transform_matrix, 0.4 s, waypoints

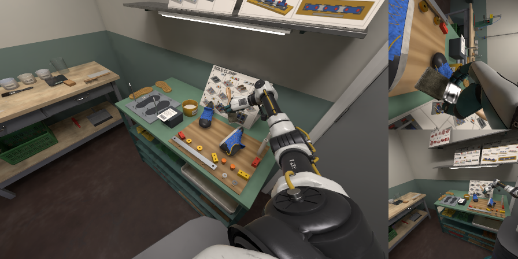R 541 -580 141, 58 -19 -79, 36 93 4, 45, tips 15 16 124, 24 76 125, 6 76 125, -10 43 56, -22 42 51. Base. Head -30 45. Camera 65 -48 670, 61 -35 -71, -50 -87 0
matrix: -0.729 0.357 0.584 0.541 0.305 0.933 -0.191 -0.580 -0.613 0.039 -0.789 0.141; gripper: 0.045; thumb: 0.015 0.016 0.124; index: 0.024 0.076 0.125; middle: 0.006 0.076 0.125; ring: -0.010 0.043 0.056; little: -0.022 0.042 0.051
base: 0.000 0.000 0.000
head: -0.524 0.785

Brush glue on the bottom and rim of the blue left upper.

matrix: -0.728 0.358 0.585 0.541 0.305 0.933 -0.191 -0.579 -0.615 0.039 -0.788 0.142; gripper: 0.030; thumb: 0.017 0.047 0.116; index: 0.022 0.059 0.122; middle: 0.005 0.061 0.120; little: -0.021 0.042 0.051
head: -0.522 0.784
